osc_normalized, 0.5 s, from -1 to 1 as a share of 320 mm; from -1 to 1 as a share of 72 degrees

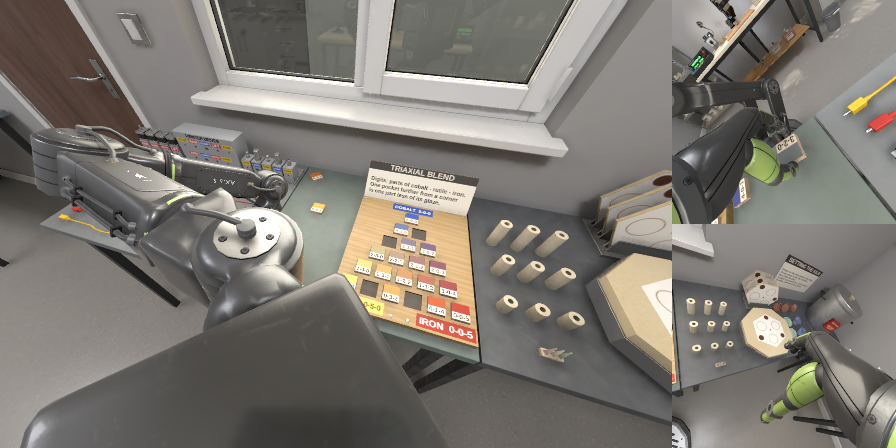R 445 -145 478, 0 0 -100, 100 0 0, 96, tips 15 -12 123, 21 106 124, 4 106 125, -13 107 122, -28 104 102. L 25 458 52, -1 -1 -100, 76 65 -1, 37, tips 15 -20 124, 24 -72 126, 7 -72 125, -10 -40 60, -21 -39 54. Base. Head 63 49. Camera 55 70 594, 31 58 -75, 89 -46 0

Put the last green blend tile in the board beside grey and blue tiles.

[0.003, 0.002, -0.001, 0.000, 0.000, 0.000, -1.00, 0.000, 0.000, 0.000, 0.000, 0.000, 0.000, 0.000, 0.000, 0.000, 0.000, 0.000, 0.000, 0.000, 0.000, 0.000, 0.407, -0.083, 0.033, 0.000, 0.002, 0.024, 0.53, 0.000, 0.000, 0.000, 0.000, 0.000, 0.000, 0.000, 0.000, 0.000, 0.001, -0.005, -0.010, -0.002, -0.002, -0.007, 0.000, 0.000, 0.000, 0.000, 0.000]
